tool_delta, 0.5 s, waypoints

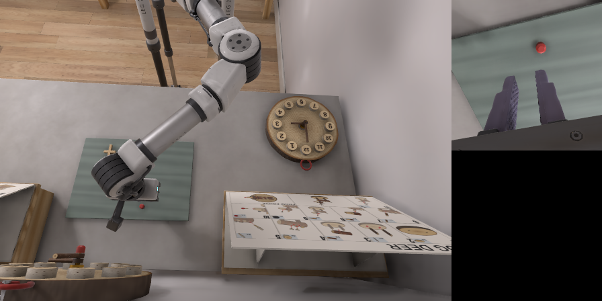R -189 691 142, 0 100 2, -100 0 2, 21. Base. Camera 1558, 5 92 38, 100 -5 0

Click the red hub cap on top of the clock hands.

R514523534500501500500 B500500500
